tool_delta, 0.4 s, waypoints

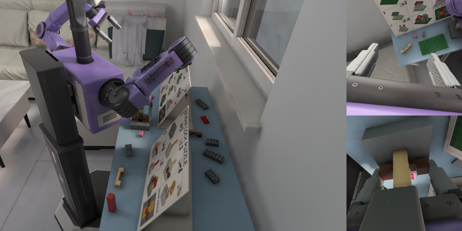R -119 764 981, -1 94 -35, 100 0 -4, 87. L -281 423 1235, 67 73 11, -32 43 -85, 94. Base. Camera 822, 4 60 80, 100 -7 0

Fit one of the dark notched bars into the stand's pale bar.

R511500499500500500490 L500500500
